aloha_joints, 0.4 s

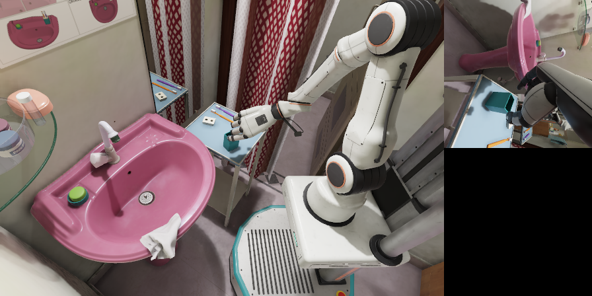R joints 77 13 142 -79 -57 -4, 324 -361 815, 36 -51 -78, 83 56 1, 49, tips 21 18 177, 22 115 178, 9 62 105, -14 57 94, -30 55 84. Torso joints 460. Base. Camera 478 379 1572, -8 -65 -75, -100 4 7
[1.352, 0.222, 2.477, -1.376, -0.992, -0.072, 0.36, 0.021, 0.018, 0.177, 0.022, 0.115, 0.178, 0.009, 0.062, 0.105, -0.014, 0.057, 0.094, -0.030, 0.055, 0.084, 0.460, 0.000, 0.000, 0.000]

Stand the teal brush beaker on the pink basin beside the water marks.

[1.343, 0.259, 2.460, -1.354, -0.982, -0.103, 0.36, 0.021, 0.018, 0.177, 0.022, 0.115, 0.178, 0.009, 0.062, 0.105, -0.014, 0.058, 0.094, -0.030, 0.055, 0.084, 0.460, 0.000, 0.000, 0.000]
